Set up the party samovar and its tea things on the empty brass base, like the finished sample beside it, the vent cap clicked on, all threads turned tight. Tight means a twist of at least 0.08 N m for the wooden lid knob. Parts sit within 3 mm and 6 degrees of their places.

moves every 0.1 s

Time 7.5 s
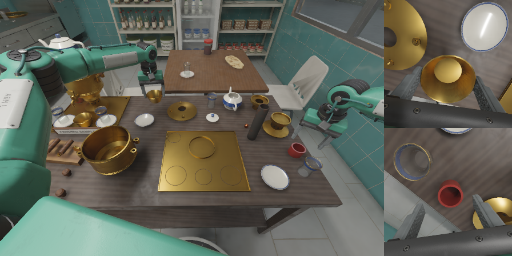C546 R610618342500600500418500557080e650542260 L455615415500600501400500492083e400546341 E515546

L533499445499522500500
L534500445499522500500
L534500444499522500500e494496496
L534500444499522499500e500494499
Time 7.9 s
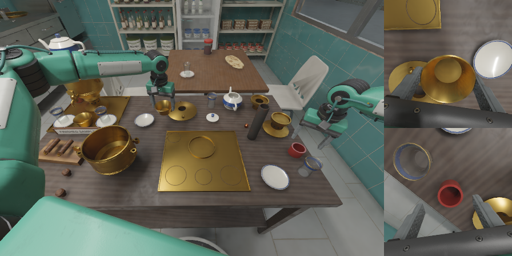C546 R610618342500600500418500557080e650542260 L470615391499600500403499525083e394544338 E515546

L534500444499522499500
L535500443500522500500
L535500444500521500500
L534500444499521500500e517498508
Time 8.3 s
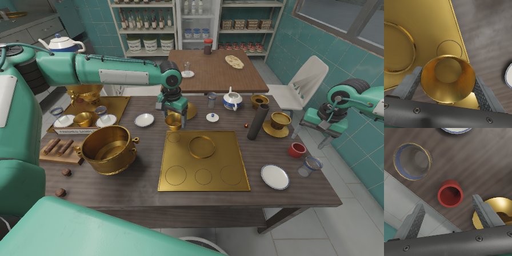C546 R610618342500600500418500557080e650542260 L484616367500600501416499555083e396542339 E515546

L534500444499522500500e521495509
L534500444499522500500e524495510
L534500444499522500500e530498512
L534499444500522499500e535498512
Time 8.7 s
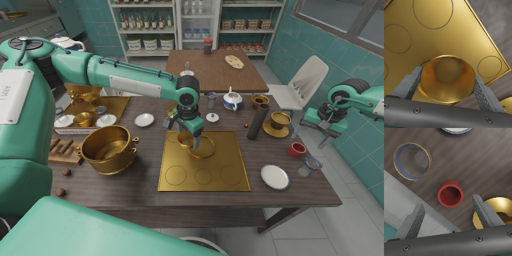C546 R610618342500600500418500557080e650542260 L499616342499600500439499579083e406540343 E515546

L534500444500522499500e539498512
L532501447499521500500e543499511
L526508457499516500500e539503509
L517515470500511500500
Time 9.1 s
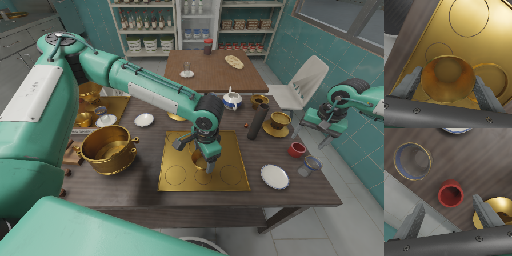C546 R610618342500600500418500557080e650542261 L511619322499600500463499593083e423539347 E515546

L508517484500506499500
L503513494500502499500
L500507498
hold
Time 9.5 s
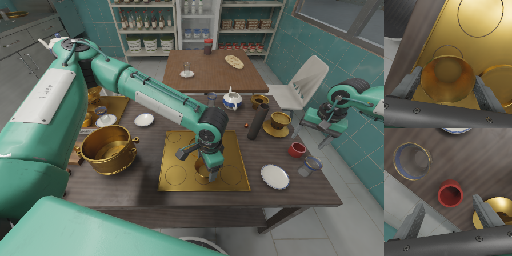C546 R610618342500600500418500557080e650542260 L513624319500600500467500594083e429543349 E515546

hold
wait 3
L498499500
hold
hold
